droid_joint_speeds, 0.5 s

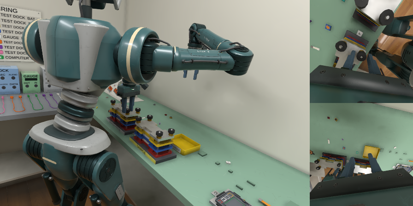R joints 96 66 -74 111 -80 108 54, 401 -308 1131, 0 1 -100, -11 -99 -1, 40. L joints 98 -2 -109 115 89 -69 -169, 251 -62 943, 0 -1 -100, -97 26 0, 36. Torso joints 445. Base. Camera -552 -512 1269, 89 35 -29, 39 -91 11

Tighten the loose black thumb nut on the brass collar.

[0.00, 0.00, 0.00, 0.00, 0.00, 0.00, 0.00, 0.63, 0.03, -0.01, -0.01, 0.00, 0.02, 0.02, 0.76, 0.67, 0.000, 0.000, 0.000, 0.000]
